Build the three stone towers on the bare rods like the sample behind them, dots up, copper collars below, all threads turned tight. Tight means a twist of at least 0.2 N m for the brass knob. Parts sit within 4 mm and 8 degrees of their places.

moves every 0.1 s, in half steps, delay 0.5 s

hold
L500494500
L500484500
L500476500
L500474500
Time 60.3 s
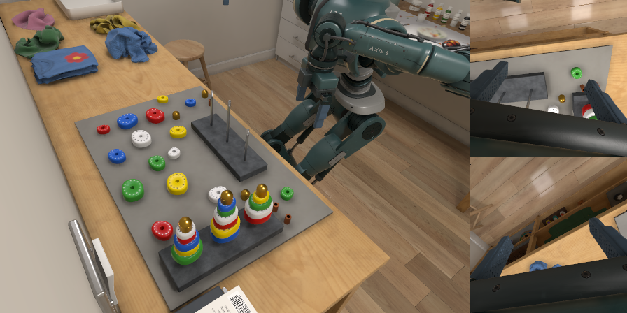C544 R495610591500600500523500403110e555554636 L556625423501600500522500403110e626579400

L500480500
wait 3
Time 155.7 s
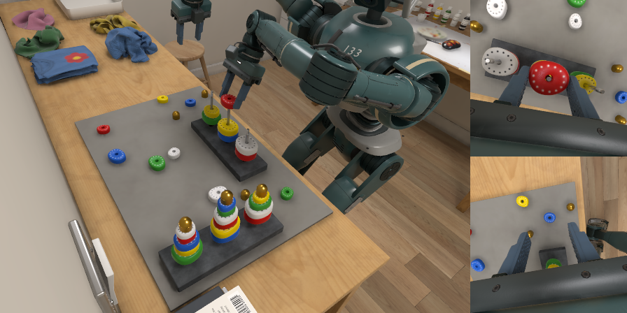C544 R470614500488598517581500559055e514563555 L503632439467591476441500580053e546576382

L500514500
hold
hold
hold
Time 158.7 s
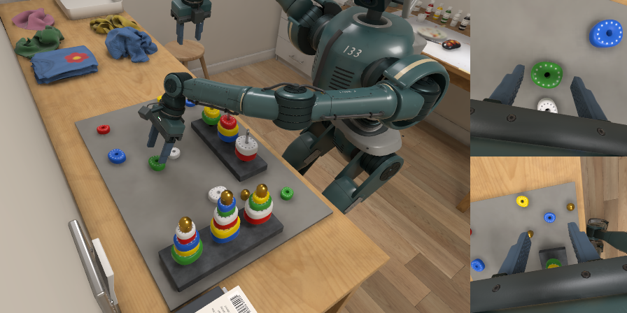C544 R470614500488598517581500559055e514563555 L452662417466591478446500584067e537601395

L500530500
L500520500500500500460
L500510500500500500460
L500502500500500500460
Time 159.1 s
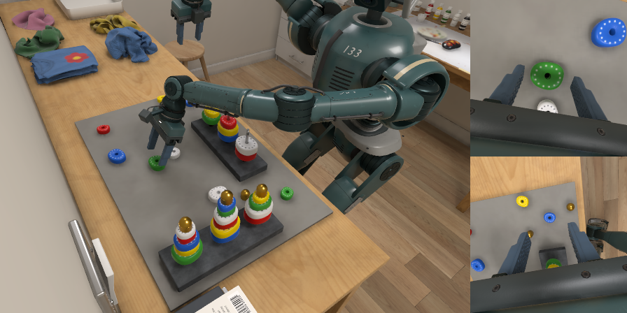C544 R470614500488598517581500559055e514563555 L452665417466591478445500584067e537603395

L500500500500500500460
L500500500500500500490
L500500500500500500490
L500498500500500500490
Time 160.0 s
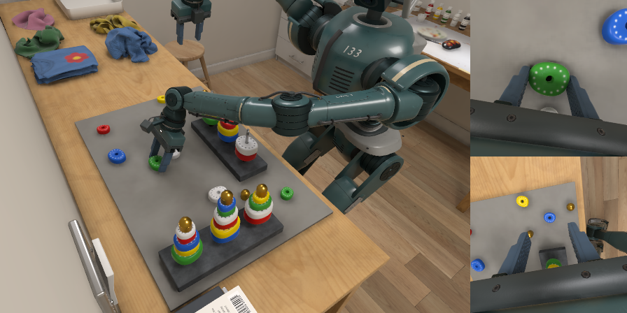C544 R470614500488598517581500559055e514563555 L452672417466591478445500584053e537607396

L591416501500502500500e538428427
L600422501
L605428501499502498500
L606434500
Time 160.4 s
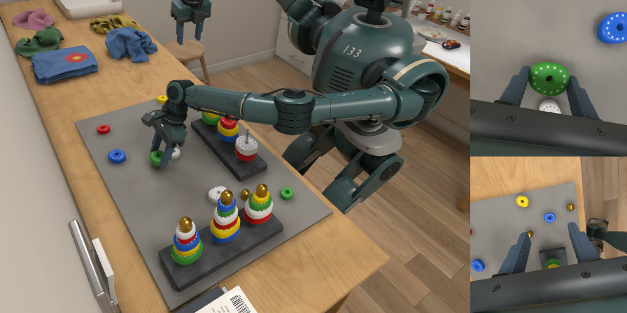C544 R470614500488598517581500559055e514563555 L455665417466591478445500584053e538602392

L609440500502502499500
L602450500502502499500
L589462500499502498500
L564480502
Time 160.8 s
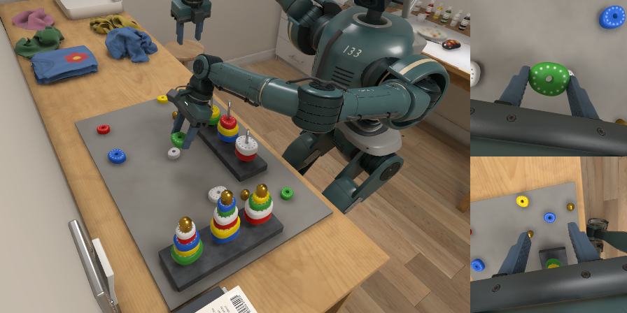C544 R470614500488598517581500559055e514563555 L473647417465591478447500585053e545588377

L541494501
L519500501
hold
L500500500
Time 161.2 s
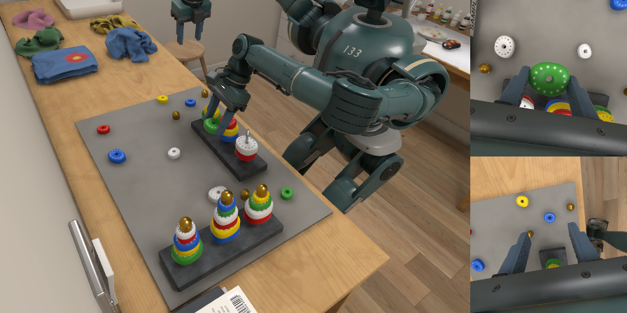C544 R470614500488598517581500559055e514563555 L495635417465591479448499586053e556579365

hold
L502500499
L513502502
L525504505
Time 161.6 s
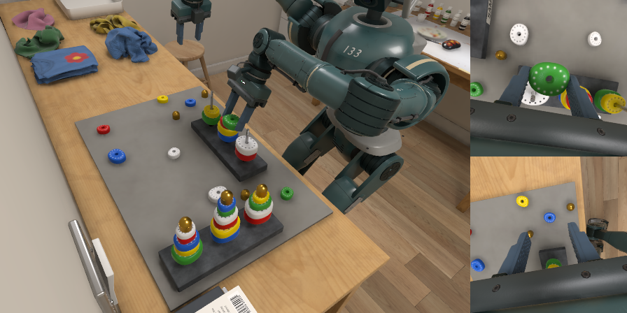C544 R470614500488598517581500559055e514563555 L505632417465591479449500586053e559577362

L538504507
L545506508
L539512509500498500500e507492496
L526514506
L513518502
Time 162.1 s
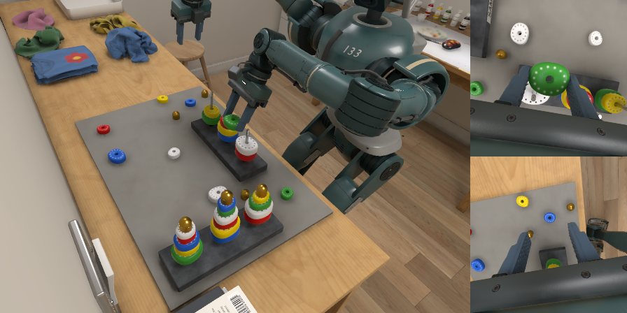C544 R470614500488598517581500559055e514563555 L506632417466592479448500586053e560577362

L503520501
L500524500
L501530502
L500542500
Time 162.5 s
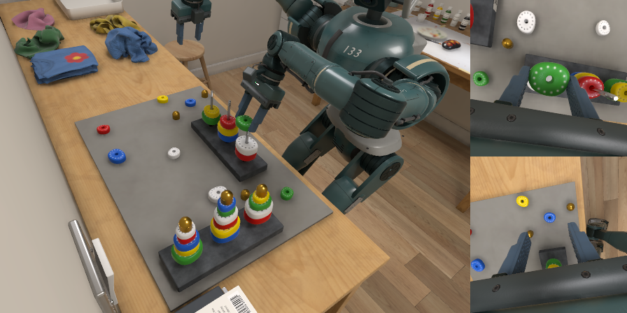C544 R470614500488598517581500559055e514563555 L515634419465591479448500585053e561576361

L500546500
L500538500
L500526500500500500510
L499514498
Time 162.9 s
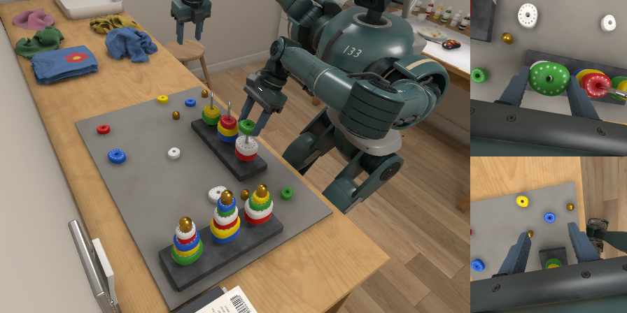C544 R470614500488598517581500559055e514563555 L516638419466591479448500585053e561577361

hold
L500500500
hold
hold
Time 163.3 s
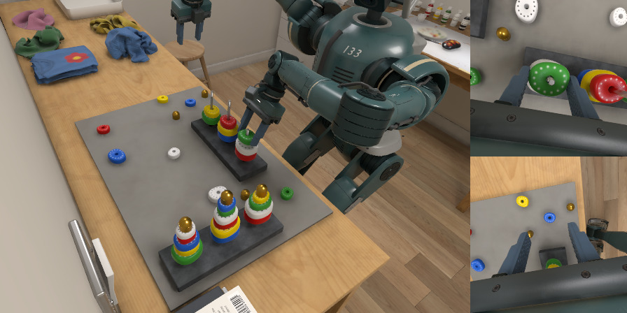C544 R470614500488598517581500559055e514563555 L516647419466591479448500585053e558582361

L500482500
L499462498
L493450490
L485454476
L470486448500502500500
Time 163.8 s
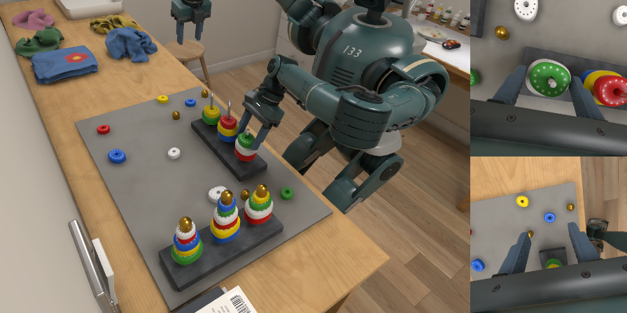C544 R470614500488598517581500559055e514563555 L516649419466591479448500585063e558583361

L455522424500502500495e533518464
L445552411500502500500
L445568411
L452576419
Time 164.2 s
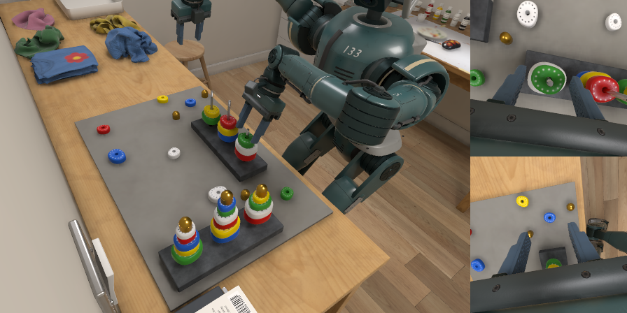C544 R470614500488598517581500559055e514563555 L515641418465591479448500585063e560580360

L460572433
L475556457
L486536478
L494518492
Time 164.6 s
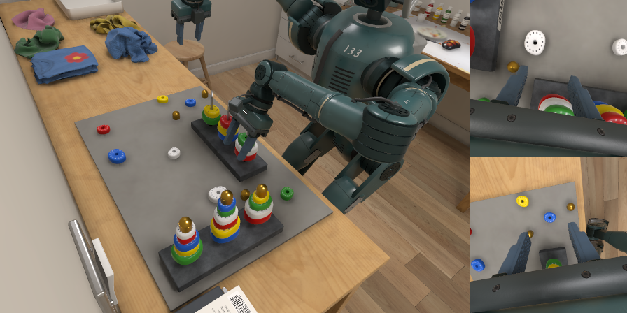C544 R470614500488598517581500559055e514563555 L505647402465592480449500586058e566583353

hold
hold
hold
L500500500500502500500
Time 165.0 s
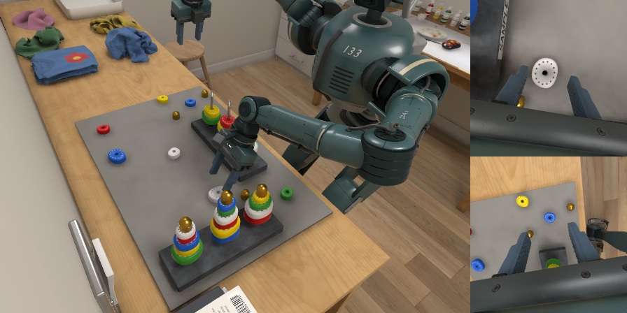C544 R470614500488598517581500559055e514563555 L498660390465592480449500586058e569593349

L500502500
L502516499
L503532501
L503542501e493512504
L503544501
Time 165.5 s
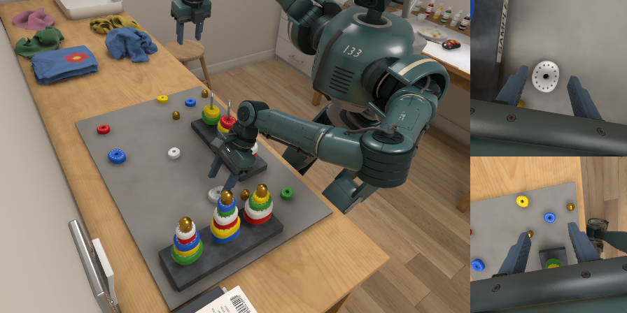C544 R470614500488598517581500559055e514563555 L498661389465591480449500586058e569594349

L500532500
L500520500500500500460
L500508500500500500460
L500504500500500500460
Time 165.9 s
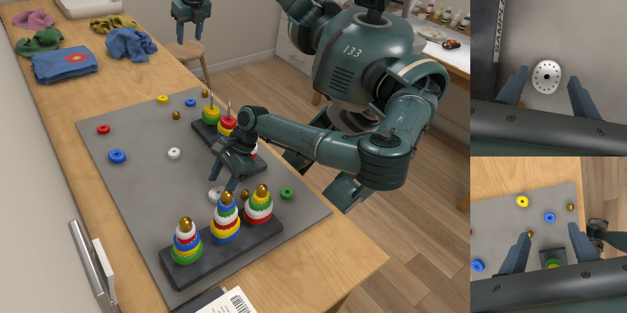C544 R470614500488598517581500559055e514563555 L498666389465591480450500587058e569596349

L500500500500500500460
L500500500500500500490
L500500500500500500490
L500498500500500500490
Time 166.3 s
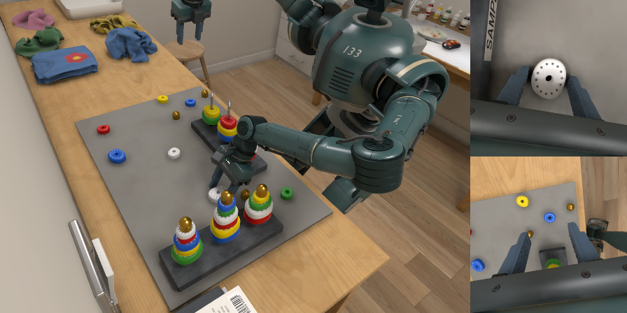C544 R470614500488598517581500559055e514563555 L498672389465591480450500587052e568598350

L500482500
L500462504500506500500
L500436521501522502500
L502418538500538500500
L504412550500550500500
L505418556500558500500e512460501
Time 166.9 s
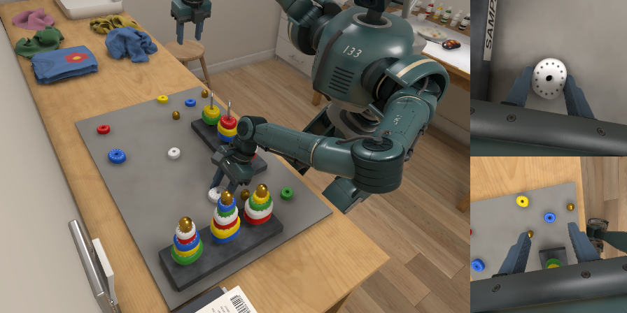C544 R470614500488598517581500559055e514563555 L498672389465592480450500587044e568598350

L505422561500564500500e510464501
L505424563500566500500e505470504
L507430564500568500500e502480504
L508434566501568502500e497484506
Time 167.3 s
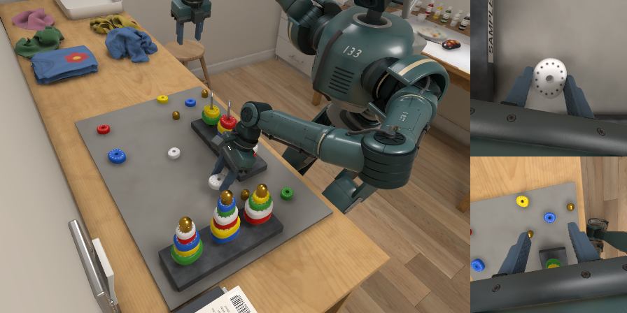C544 R470614500488598517581500559055e514563555 L498660393462591486464500593044e570593349

L508436566501570502500e487486514
L510438565500570500500
L511448562500566500500
L510460556500560500500
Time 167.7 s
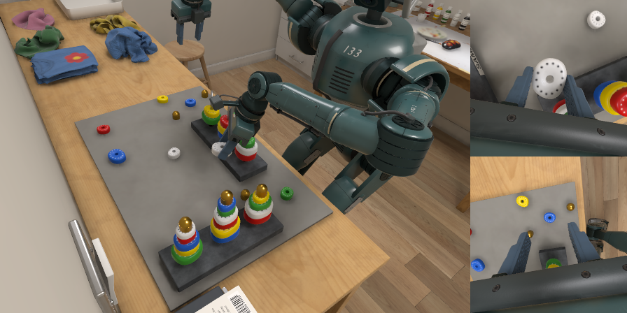C544 R470614500488598517581500559055e514563555 L499643406460592503508500600044e572585349

L507476539500544500500
L503490523501526502500
L501498511501512502500
L501502502500504500500
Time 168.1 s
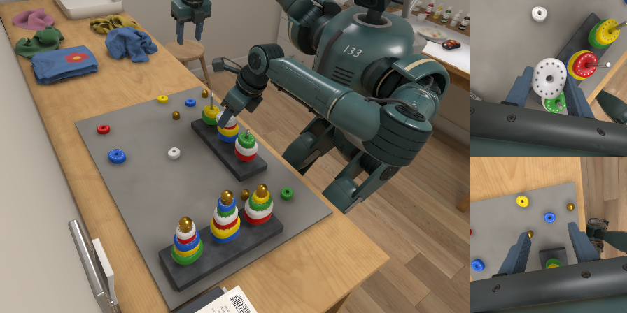C544 R470614500488598517581500559055e514563555 L501629420466591523556500583044e570582351

hold
hold
hold
hold
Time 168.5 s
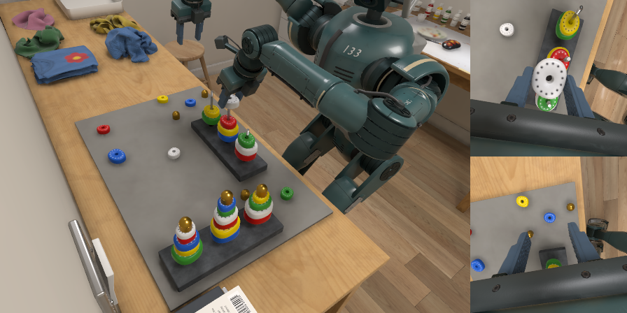C544 R470614500488598517581500559055e514563555 L503623429475591533580500560044e565582355

L501500511
L501502522
L499504537
L500508543500498500500
L500510538
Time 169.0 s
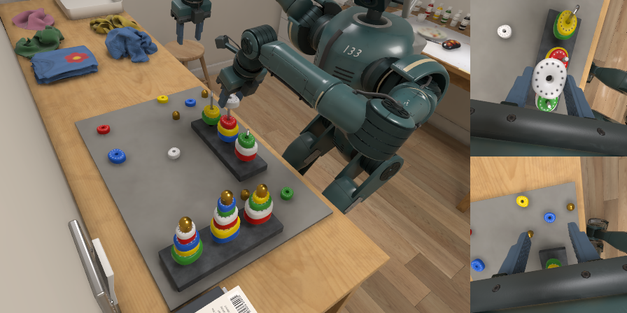C544 R470614500488598517581500559055e514563555 L503623430476591533581500558044e565583355

L501510527
L500514513
L500518504
L500520500
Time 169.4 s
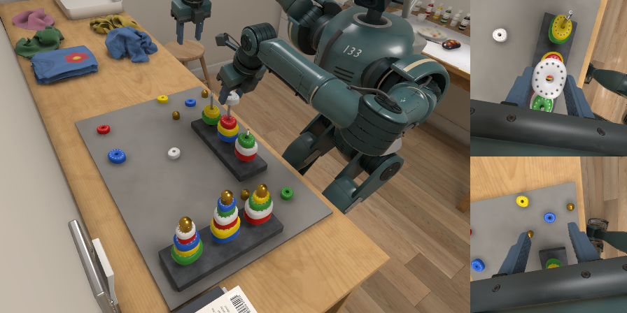C544 R470614500488598517581500559055e514563555 L503624435476591533581500559044e563582357

L500524500
L500534500
L500544500e498514496
L499552498e498516496
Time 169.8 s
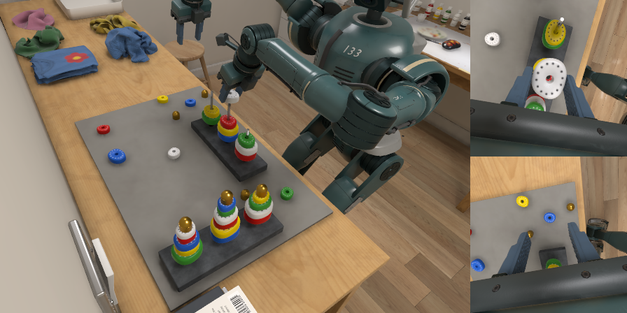C544 R470614500488598517581500559055e514563555 L503627440476591533581500559044e559582360

L499552498
L500540500
L500524500500500500510
L503512501
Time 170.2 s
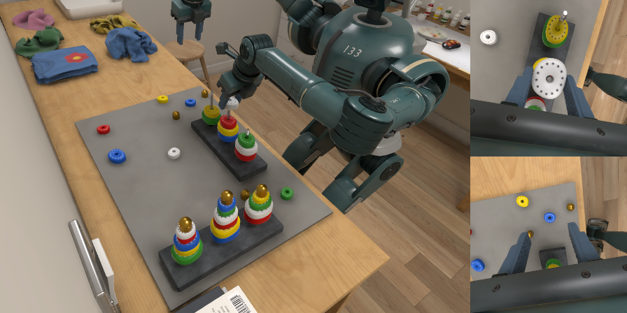C544 R470614500488598517581500559055e514563555 L503634440476591533581500559044e559585360

hold
L500500500
hold
hold
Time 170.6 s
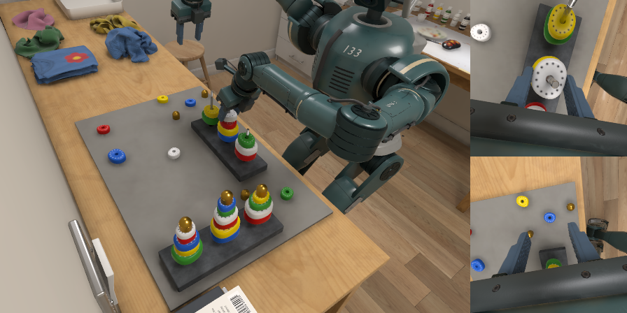C544 R470614500488598517581500559055e514563555 L503643440476591533581500559044e558589359

hold
R491506500501506502500 L501482497
R481518499504512503500 L502462492500504500500
R464546501506520503500 L508436473500512500500
R450574500510528506500 L515418451500522500500
R443592499512534505500e456538456 L521420430500530500500
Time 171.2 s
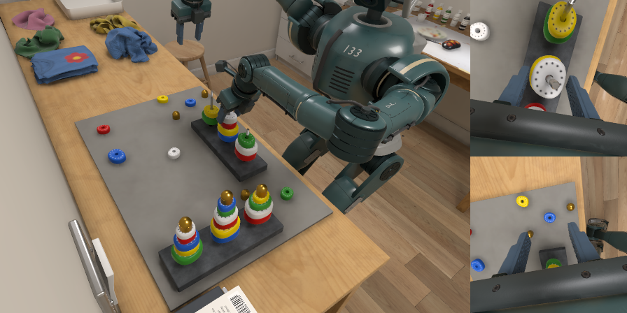C544 R470614500488598517581500559055e514563555 L503644440476591533581500559054e558589359

R443600499512534505500e451552451 L529436414500536500500
R443606499512534505500e455554445 L531448402500540500500
R445604500513532507500e456566444 L534460398500542500500
R452600499512530505500e462570446 L535470395500542500500
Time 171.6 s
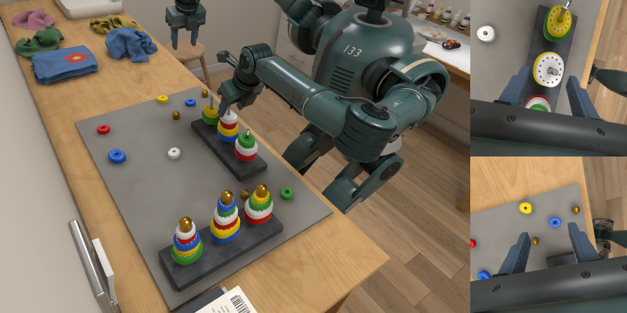C544 R464620501488597522587500549055e512564552 L505634436478591534584500554054e560587358

R460592501510526501500 L534476391499540498500
R470566500505518502500 L535482388499540498500
R484542500504510503500 L535486388499538498500
R493520499 L536492385499534498500e539506484
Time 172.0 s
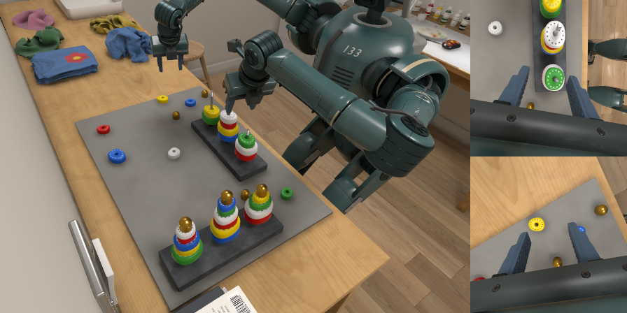C544 R452642500492594533597499525055e502573541 L510620417487591539595501530054e572586349

L536496385500532500500e538500486
L534498391498526501500e530508488
L529502405497518499500e523508492
R500500500 L518504429
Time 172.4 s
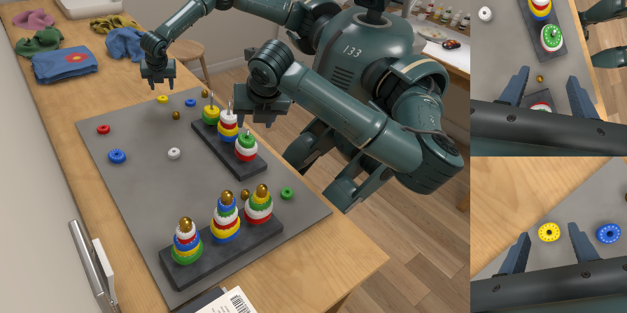C544 R444659501497592540600499509055e496586531 L518615394500591541600500500054e582589342

L512504455499504498500
L506504481
L502502495
hold
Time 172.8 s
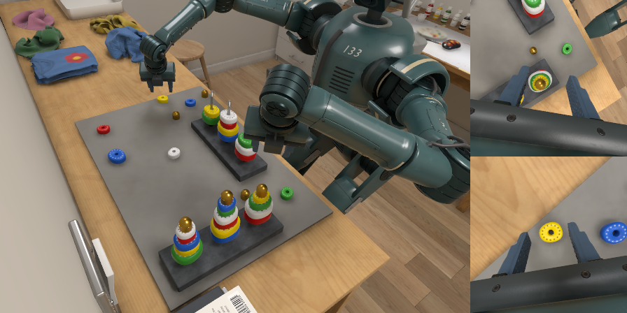C544 R444660500497591541600500508055e495588529 L525614370508591540598501479054e590591339

hold
R500516500
R501532502
R501542502
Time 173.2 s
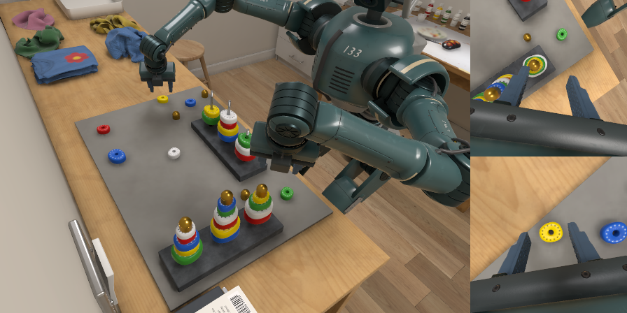C544 R444660500497591541600500508055e495588529 L528614362510591540597500476054e593591339

R500540500
R502532499
R500520500500500500460
R500510500500500500460
R500504500500500500460
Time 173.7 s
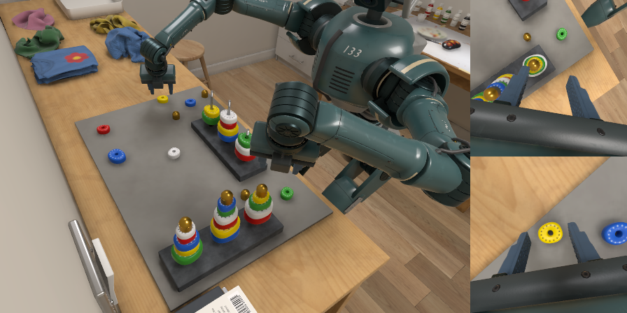C544 R444664501497591541600500508055e495590529 L528614362510591540597500476054e593591338

R502500499500500500460
R502500499500500500490
R500500500500500500490
R500496500500500500490
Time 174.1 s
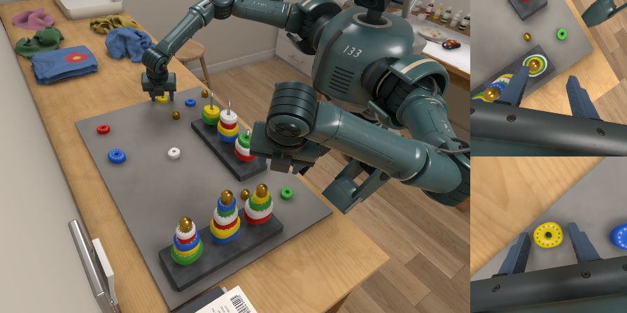C544 R444670501497591541600500508052e494593528 L528614362510591540597500476054e593591339

R500480500
R504458495500496500500
R517432482500484500500 L500500500
R531412465500470500500
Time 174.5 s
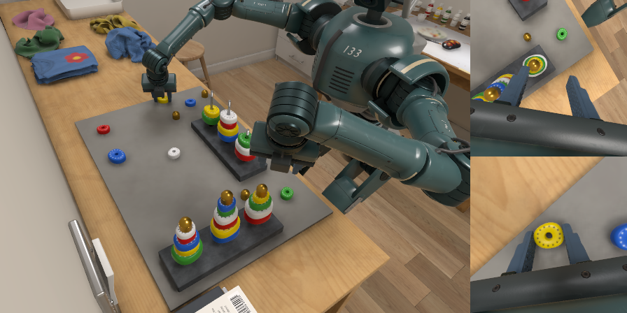C544 R444671501497591541600500508039e494593528 L528614362510591540597500476054e593591339

R547410452499458498500
R557420445499450498500
R560430438500446500500e518446504
R563438435502444499500
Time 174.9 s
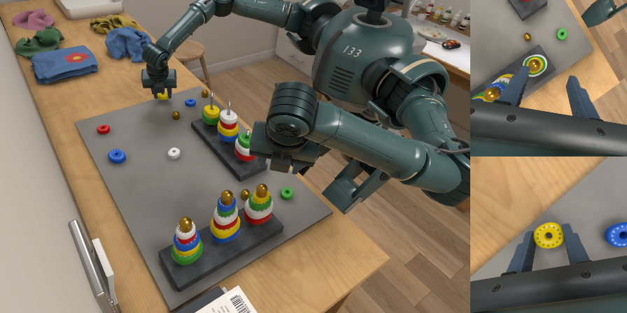C544 R445665500496591541599500510039e494591529 L528614362510591540597500476054e593591339

R566444433501444497500
R566448433499444498500
R568452432499440498500
R570456431499440498500
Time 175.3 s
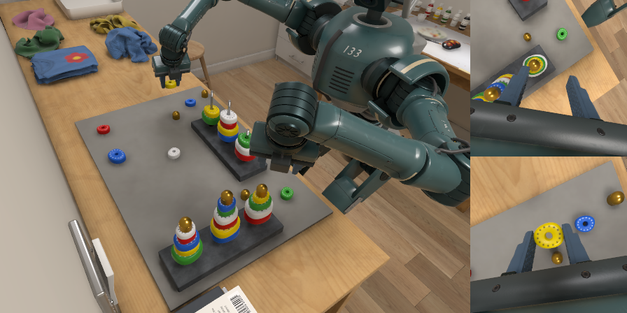C544 R455647489483591537591501542039e498580533 L527614362510591540597500476054e593591339

R570460428499440498500
R571464425500440500500
R572468427500440500500e511476474
R574472426499438498500e510476472
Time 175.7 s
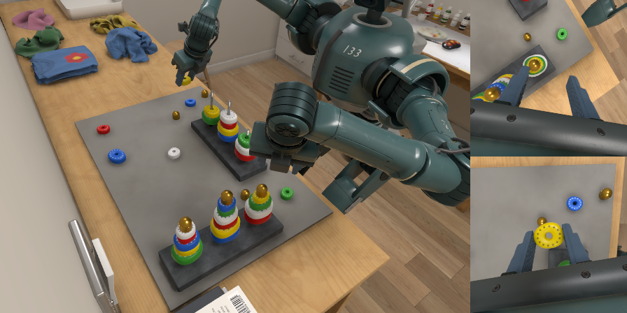C544 R469635475469591527565500576039e501570532 L527614362510591540597500476054e593591339

R576476425499438498500
R576482425497438499500
R577492424497438499500
R578502426499438498500
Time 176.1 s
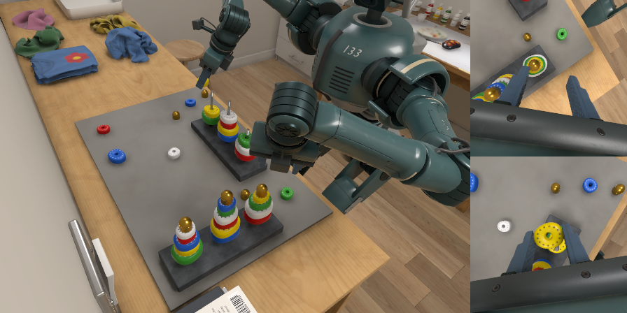C544 R485627459460591511525499597039e503565528 L528614362510591540597500476054e593591339

R571520434500444500500
R559536445498454501500
R537542467499472498500
R517538486499486498500e496512484
